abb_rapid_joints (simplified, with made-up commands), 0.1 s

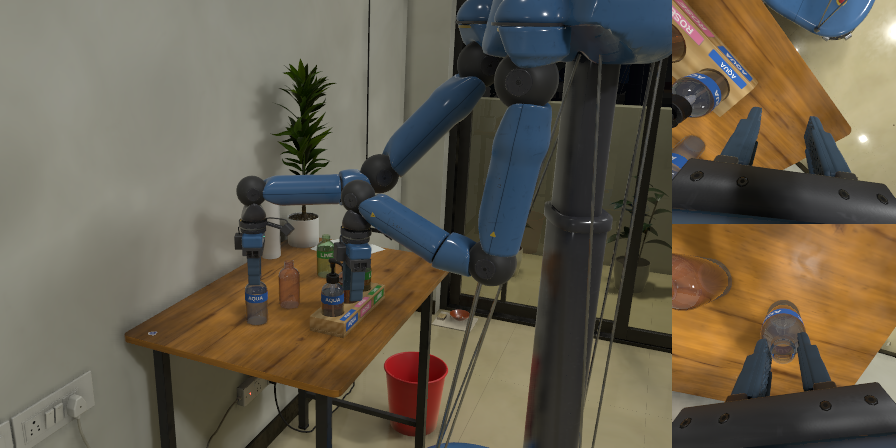R joints -13 37 54 0 -91 10, 635 -91 873, 0 0 -100, -5 100 0, 32. L joints -28 0 114 0 -111 44, 391 50 901, 4 -2 -100, -27 96 -3, 50. Torso joints 727. Base. Camera 411 1462 1500, 1 -95 -30, -100 -2 1
T_ROB_R: MoveAbsJ [-12.6,37.5,53.8,0.1,-91.3,9.6], v10, fine, tool0;
T_ROB_R: g_MoveTo 31.7;
T_ROB_L: MoveAbsJ [-28.2,-0.1,114.1,-0.1,-111.2,43.7], v10, fine, tool0;
T_ROB_L: g_MoveTo 50.1;
Set_torso [727.4];
Set_base [0.0,0.0,0.0];

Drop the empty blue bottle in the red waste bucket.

T_ROB_R: MoveAbsJ [-12.6,37.6,53.7,0.1,-91.3,9.6], v10, fine, tool0;
T_ROB_R: g_MoveTo 0.0;
Set_base [0.1,0.1,0.0];
